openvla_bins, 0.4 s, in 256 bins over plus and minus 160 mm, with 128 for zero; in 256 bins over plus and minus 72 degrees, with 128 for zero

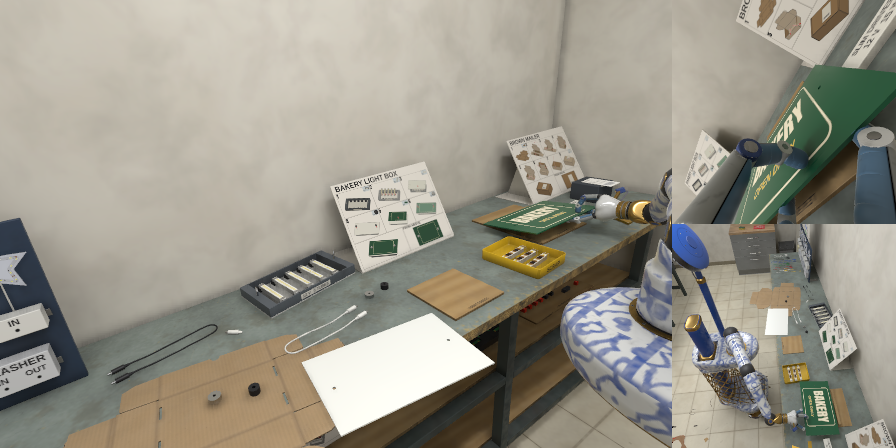R 854 -68 1344, -50 -14 86, 16 95 25, 74, tips 0 19 121, 48 33 148, -47 34 148. Base. Camera 594, -10 -93 -36

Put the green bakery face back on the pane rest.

129 128 130 128 128 128 106 128 128 128 128 128 128 128 128 128 128 128 128
